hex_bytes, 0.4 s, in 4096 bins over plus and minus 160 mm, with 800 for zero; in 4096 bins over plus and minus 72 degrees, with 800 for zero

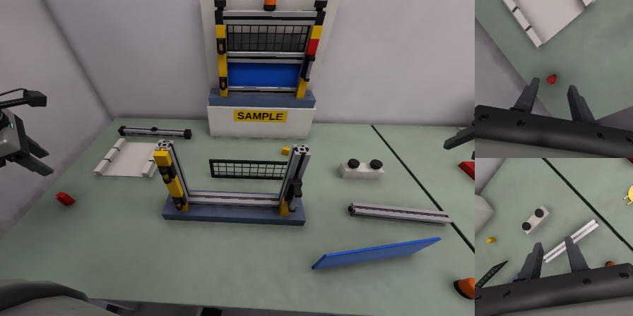R 445 236 263, 11 91 40, 84 13 -53, 37. L -452 304 293, -8 97 21, 60 22 -77, 48. Base. Head 15 45. Camera 479, 0 71 71, 100 0 0

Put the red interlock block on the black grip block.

800800800800800800AA066A75FBAA70175B4F590A800800800800800
